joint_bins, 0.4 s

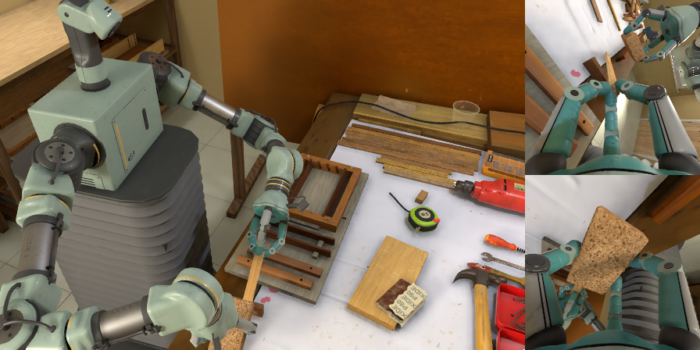R joints 66 68 -54 99 -114 113 -6, 453 -355 103, 1 40 -92, -100 1 -1, 56, tips 0 -53 146, 20 19 144, -20 19 143. L joints 54 16 -58 98 -108 58 -46, 474 -160 107, -1 -93 -37, 1 -37 93, 3, tips 0 12 147, 6 -6 144, -5 -6 145. Torso joints 262. Base. Camera 668 -801 911, -21 73 -65, 96 27 -1

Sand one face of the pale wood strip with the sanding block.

131 128 128 127 127 132 126 74 128 128 128 128 128 128 128 128 128 141 125 127 132 116 144 175 0 128 128 128 128 128 128 128 128 128 128 128 128 128
